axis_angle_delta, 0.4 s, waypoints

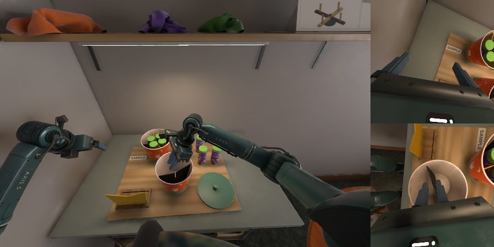R 443 -39 178, -6 44 -90, 99 14 0, 20. L 554 288 227, 51 -3 -86, -5 -100 0, 110. Base. Camera 114 -20 627, 78 -19 -59, -23 -97 0

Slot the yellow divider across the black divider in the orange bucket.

right position: -6.0 15.2 -0.3; rotation: 0.04 -0.08 -1.00 17.4
left position: 0.0 0.0 0.0
base: 0.0 0.0 0.0
